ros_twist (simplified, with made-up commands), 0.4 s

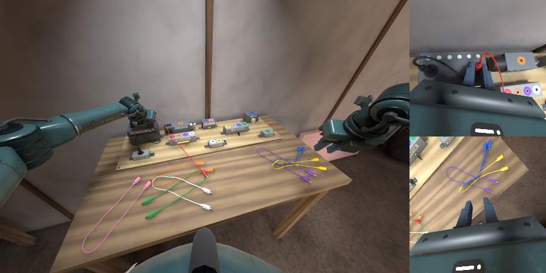R 434 -385 215, 41 -11 -91, -26 -97 -1, 26. L 741 288 127, 68 0 -73, 0 -100 0, 13. Base. Head 0 38. Camera 112 -1 513, 79 0 -61, 0 -100 0

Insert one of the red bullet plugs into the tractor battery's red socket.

right_twist: {linear: {x: 0.000, y: 0.000, z: 0.000}, angular: {x: 0.00, y: 0.00, z: 0.00}}
right_gripper: {position: 0.026}
left_twist: {linear: {x: -0.002, y: 0.000, z: -0.025}, angular: {x: 0.00, y: 0.00, z: 0.00}}
left_gripper: {position: 0.000}
cmd_vel: {linear: {x: 0.000, y: 0.000}, angular: {z: 0.000}}
head: {pan: 0.00, tilt: 0.00}
